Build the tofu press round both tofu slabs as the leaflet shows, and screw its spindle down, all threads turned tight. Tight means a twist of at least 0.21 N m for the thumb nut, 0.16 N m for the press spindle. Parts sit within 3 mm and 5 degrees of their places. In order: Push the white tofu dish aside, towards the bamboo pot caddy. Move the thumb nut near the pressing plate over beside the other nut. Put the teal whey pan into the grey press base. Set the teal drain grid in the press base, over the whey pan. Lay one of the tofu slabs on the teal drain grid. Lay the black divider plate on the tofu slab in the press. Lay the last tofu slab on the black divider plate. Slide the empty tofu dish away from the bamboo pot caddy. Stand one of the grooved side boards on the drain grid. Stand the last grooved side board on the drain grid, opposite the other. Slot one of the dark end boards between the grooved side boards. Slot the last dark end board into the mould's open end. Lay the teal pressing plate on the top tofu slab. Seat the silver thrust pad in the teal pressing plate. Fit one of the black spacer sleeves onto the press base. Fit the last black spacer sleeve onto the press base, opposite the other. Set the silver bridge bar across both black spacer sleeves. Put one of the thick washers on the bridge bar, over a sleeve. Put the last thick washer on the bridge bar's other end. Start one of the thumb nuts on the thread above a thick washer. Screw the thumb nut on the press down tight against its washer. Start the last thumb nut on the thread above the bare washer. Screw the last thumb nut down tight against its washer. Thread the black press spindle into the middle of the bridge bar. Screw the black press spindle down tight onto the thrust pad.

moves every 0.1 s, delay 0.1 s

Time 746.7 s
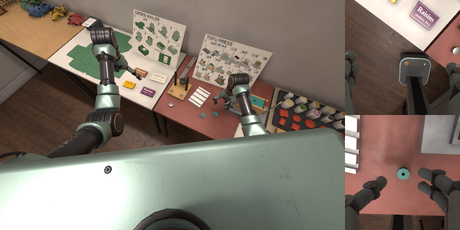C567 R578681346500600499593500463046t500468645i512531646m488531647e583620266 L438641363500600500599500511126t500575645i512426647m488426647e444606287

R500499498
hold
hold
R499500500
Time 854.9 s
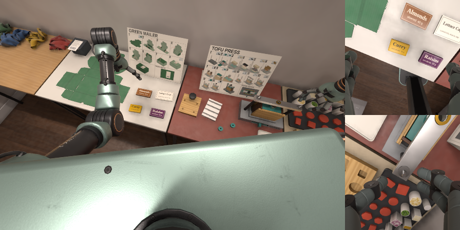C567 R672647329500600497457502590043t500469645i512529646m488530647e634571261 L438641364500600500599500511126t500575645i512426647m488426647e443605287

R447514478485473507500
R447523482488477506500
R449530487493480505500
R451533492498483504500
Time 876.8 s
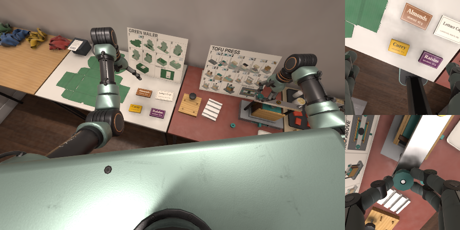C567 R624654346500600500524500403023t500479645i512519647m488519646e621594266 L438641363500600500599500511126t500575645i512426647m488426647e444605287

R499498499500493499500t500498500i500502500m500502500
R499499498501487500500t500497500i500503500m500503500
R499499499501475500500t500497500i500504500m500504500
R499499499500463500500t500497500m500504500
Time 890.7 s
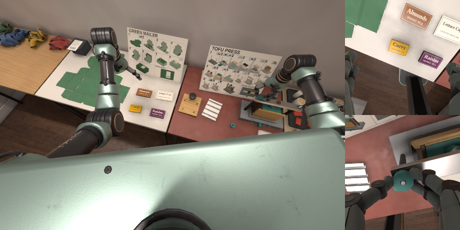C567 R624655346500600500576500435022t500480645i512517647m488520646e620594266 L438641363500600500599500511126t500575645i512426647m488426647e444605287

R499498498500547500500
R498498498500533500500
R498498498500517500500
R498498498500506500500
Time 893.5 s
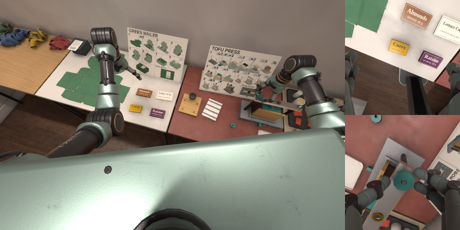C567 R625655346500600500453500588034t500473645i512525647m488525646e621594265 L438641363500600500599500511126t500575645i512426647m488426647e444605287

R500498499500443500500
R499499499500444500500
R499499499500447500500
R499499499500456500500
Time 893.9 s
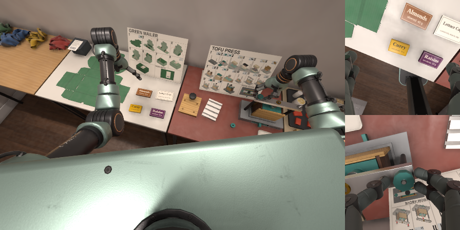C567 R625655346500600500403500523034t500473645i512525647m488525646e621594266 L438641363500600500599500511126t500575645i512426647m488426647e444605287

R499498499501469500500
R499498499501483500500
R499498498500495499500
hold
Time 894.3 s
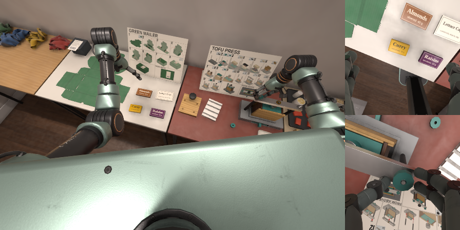C567 R625655346500600500401500485034t500473645i512525647m488525646e621594266 L438641363500600500599500511126t500575645i512426647m488426647e444605287

R499499499500500500500
hold
hold
R499498498500502500500t500505500i500494500m500495500
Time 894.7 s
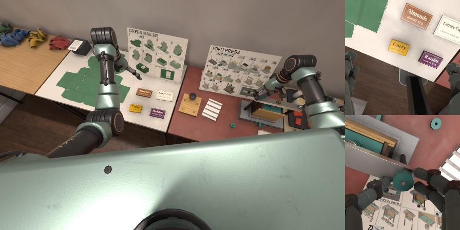C567 R625655346500600500401500484034t500473645i512525647m488525646e621594266 L438641363500600500599500511126t500575645i512426647m488426647e444605287

R499498498500504500500
R499498498500510500500t500505500i500494500m500495500
R499499498500517500500t500505500i500494500m500495500
R499499498500527500500t500501500i500498500m500499500
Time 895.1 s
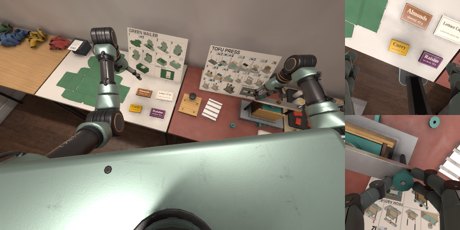C567 R625655346500600500400500496026t500478646i512520647m488521647e621594266 L438641363500600500599500511126t500575645i512426647m488426647e444605287

R499499498500537500500t500513495i500490496m500490497
R499499498500545499500t500525488i500480491m500481492
R499499498500551499500t500533481i500474487m500474488
R499498498500552500500t500532483
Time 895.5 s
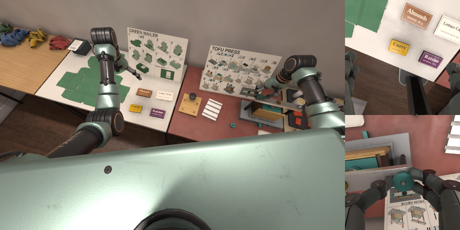C567 R625655346500600500414500552021t500480645i512517646m488519646e621594266 L438641363500600500599500511126t500575645i512426647m488426647e444605287

R499498498500553500500t500527487i500478491m500479492
R499498498500553500500t500522490i500482493m500482493
R499498498500553500500t500524489i500480492m500481493
R499498498500553500500t500523490i500481493
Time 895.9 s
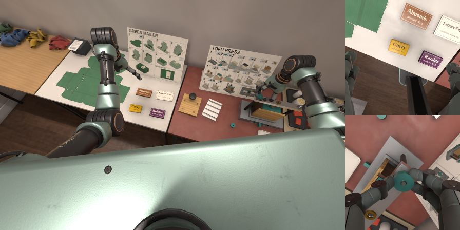C567 R625655345500600500477500597020t500481644i512517646m488519646e621594265 L438641363500600500599500511126t500575645i512426647m488426647e444605287

R499498498500552500500t500526488i500479491m500479492
R499498498500552500500t500529485i500476489m500477490
R499498497499552500500t500531483i500474488m500474489
R499498497499554500500
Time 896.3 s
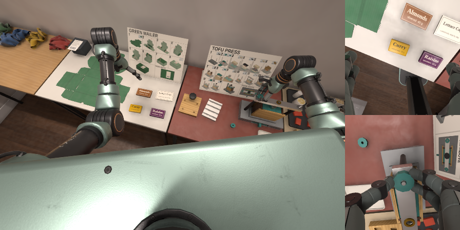C567 R624655346500600501552500585020t500481644i512517646m488519646e621594265 L438641363500600500599500511126t500575645i512426647m488426647e444605287

R499498498500553500500
R499498497500549500500
R499498497500544500500
R499498497499541500500
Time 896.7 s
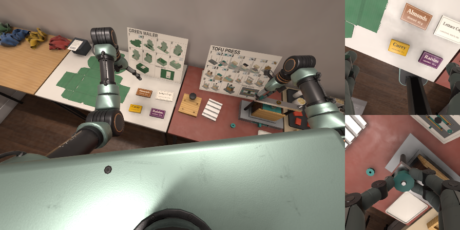C567 R624655346500600501596500526020t500481644i512517646m488519646e621594265 L438641363500600500599500511126t500575645i512426647m488426647e444605287

R499498497499538500500
R499498497500534500500
R499498497500529500500
R499498497500526500500
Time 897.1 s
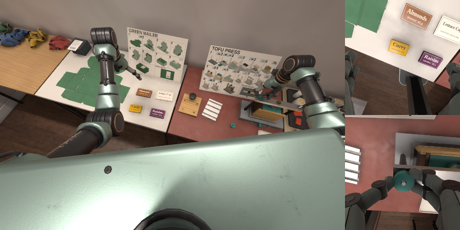C567 R624655346500600501597500474020t500481644i512517646m488519646e620595265 L438641363500600500599500511126t500575645i512426647m488426647e444605286

R499498496500523500500
R499498496500518501500
R499498496500513501500
R498498496500508500500
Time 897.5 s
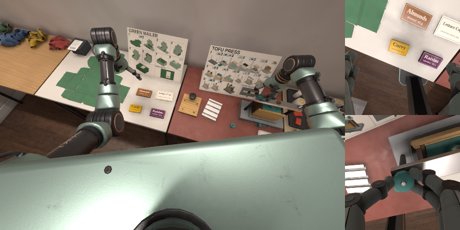C567 R624655346500600501585500447020t500481644i512517646m488519646e621594265 L438641363500600500599500511126t500575645i512426647m488426647e444605286

hold
hold
R499498498500500500500
hold
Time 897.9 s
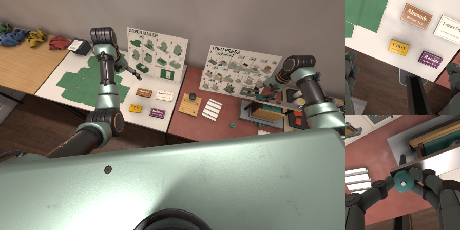C567 R624655346500600501582500443020t500481644i512517646m488519646e620595265 L438641363500600500599500511126t500575645i512426647m488426647e443605286

hold
hold
R499498498500500500500
hold
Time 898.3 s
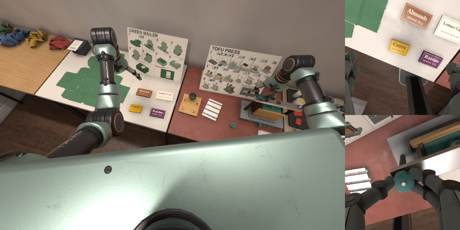C567 R624655346501600501583500444020t500481644i512517646m488519646e620595266 L438641363500600500599500511126t500575645i512426647m488426647e444605287

hold
hold
R499498498500500500500
hold
hold
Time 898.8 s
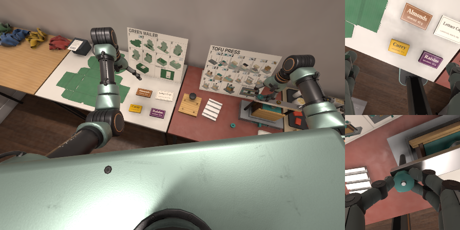C567 R624655346501600500583499445020t500481644i512517646m488519646e620595266 L438641363500600500599500511126t500575645i512426647m488426647e444605287

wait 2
Rt500518493i500485495m500485495
Rt500502500i500498500m500498500
Rt500499500i500501500m500501500
Rt500498500i500502500m500502500
Rt500497499i500503499m500503499
Rt500495500i500507500m500505500
Rt500494500i500508500m500506500
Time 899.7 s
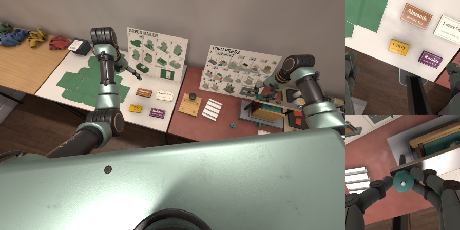C567 R624655346501600500583500444027t500477645i512520646m488522646e620595266 L438641363500600500599500511126t500575645i512426647m488426647e444605287

Rt500497500i500507500m500504500
Rt500499500i500503500m500502500
hold
Ri500499500
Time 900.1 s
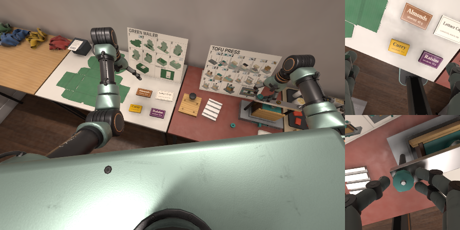C567 R624655346501600500583500444037t500473645i512527647m488526646e620595266 L438641363500600500599500511126t500575645i512426647m488426647e444605287

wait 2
R499491498500501500500t500497500i500503500m500503500
R498483497500499500500i500503500
R498480494499489498500
R497482490497478497500
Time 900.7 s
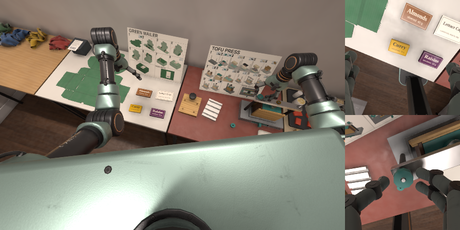C567 R624651346501600500584499446041t500471645i512529647m488528646e622592265 L438641363500600500599500511126t500575645i512426647m488426647e444605287

R494491478493466497500
R489503465488458498500
R485516460487454501500
R481525463488453505500
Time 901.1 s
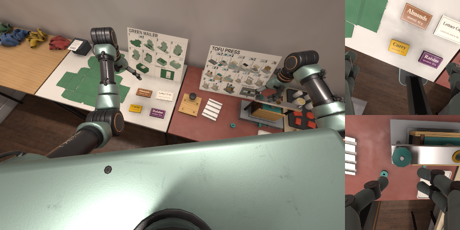C567 R621650335507599490600492497042t500470645i512529647m488529646e624592260 L438641363500600500599500511126t500575645i512426647m488426647e444605287

R477536469492451509500
R475543478497452512500
R475549484500451514500
R479549490503451513500
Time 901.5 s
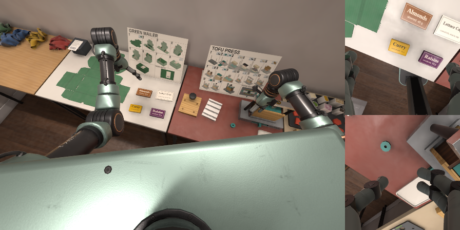C567 R611667324503599485576507565042t500470645i512529647m488529646e618601253 L438641364500600500599500511126t500575645i512426647m488426647e444605287

R483546492505450510500
R486539493507450507500
R487536492507449505500
R488530492507452502500
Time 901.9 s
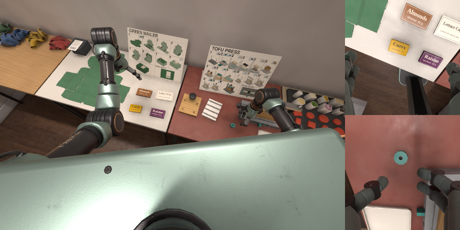C567 R604687321498600492510508599042t500470645i512529647m488529646e609609247 L438641363500600500599500511126t500575645i512426647m488426647e444605287

R491522493506460501500
R495514496505471500500
R498508497503483499500
R499504499502491499500
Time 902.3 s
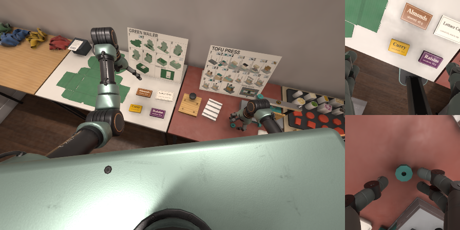C567 R602696319499600499458500591042t500470645i512529647m488529646e605612243 L438641364500600500599500511126t500575645i512426647m488426647e444605288

hold
R500499499500499500500
hold
hold
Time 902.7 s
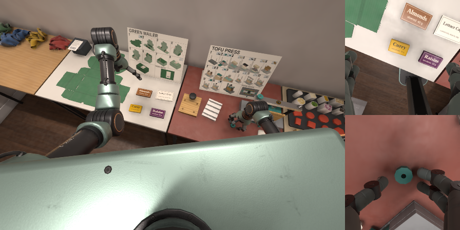C567 R602697319500600500453500588042t500470645i512529647m488529646e605612243 L438641364500600500599500511126t500575645i512426647m488426647e444605287

R499499499
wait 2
R499501499500497500500
R499504499500494500500
R500508500501493500500
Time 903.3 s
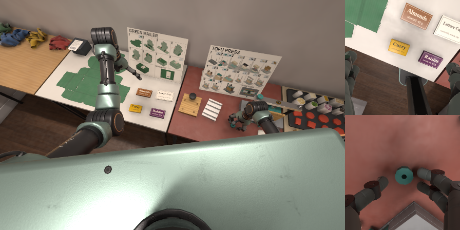C567 R601698319500600500449500586042t500470645i512529647m488529646e604613243 L438641364500600500599500511126t500575645i512426647m488426647e444605287

R500511500501494500500
R500510499
R499507499
hold
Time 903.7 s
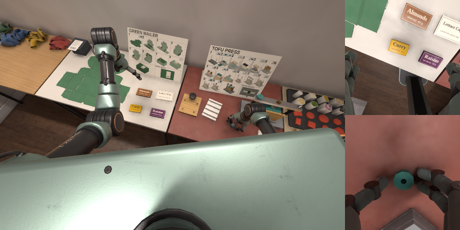C567 R602702319500600500444499583042t500470645i512529647m488529646e602615244 L438641364500600500599500511126t500575645i512426647m488426647e444605287

hold
hold
Rt500504500i500495500m500496500
R500499499
Ri500495500m500496500
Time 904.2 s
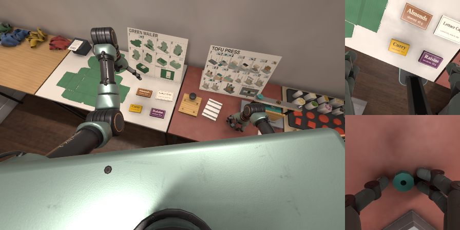C567 R602703319500600501445499583037t500473645i512526647m488527646e602615244 L438641364500600500599500511126t500575645i512426647m488426647e444605287

R500498499t500504500i500495500m500496500
R500498499i500495500m500496500
Rt500504500i500495500m500496500
Rt500504500i500495500m500496500
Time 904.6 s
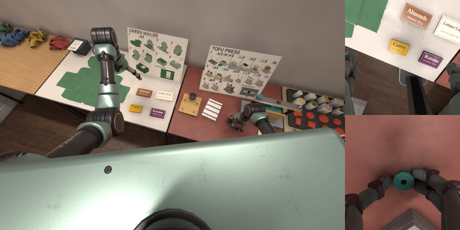C567 R602702319500600501445499583028t500477645i512521647m488522646e602615244 L438641364500600500599500511126t500575645i512426647m488426647e444605287

Ri500495500m500496500
Rt500499501i500500499m500496501
Ri500500499m500496500
Rt500501500i500498500m500499500
Rt500506498i500495499m500498499
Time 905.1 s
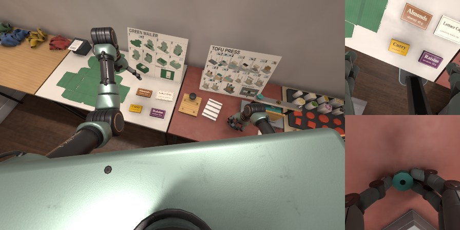C567 R602702319500600501445499583026t500476646i512520646m488519647e602615244 L438641364500600500599500511126t500575645i512426647m488426647e444605287

Rt500510497i500492498m500496498
Rt500508497i500494498m500497498
Ri500493498m500496498
Rt500507498
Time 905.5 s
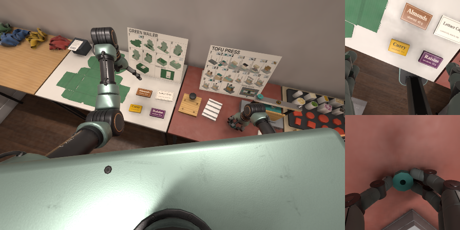C567 R602702319500600501445499583024t500479645i512519647m488519646e602615244 L438641364500600500599500511126t500575645i512426647m488426647e444605287

Rm500495499
hold
Rt500508498
Ri500492498
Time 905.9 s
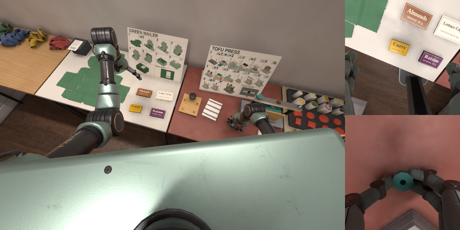C567 R602702319500600501445499583023t500478645i512519647m488519646e602615244 L438641364500600500599500511126t500575645i512426647m488426647e444605287

hold
Rt500508497m500495498
hold
Rt500509497m500494498
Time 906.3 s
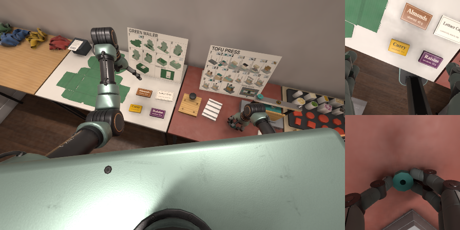C567 R602702319500600501445499583023t500479645i512519647m488519646e602615244 L438641364500600500599500511126t500575645i512426647m488426647e444605287

Ri500491497
hold
hold
R499491499t500510497
R501482499500497500500
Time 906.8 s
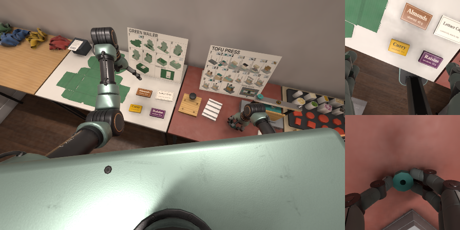C567 R602701319500600501445499583023t500479645i512519647m488518646e602614244 L438641364500600500599500511126t500575645i512426647m488426647e444605287

R509474503497483503500
R519469507495468505500
R533464511495462505500
R543462511495463504500
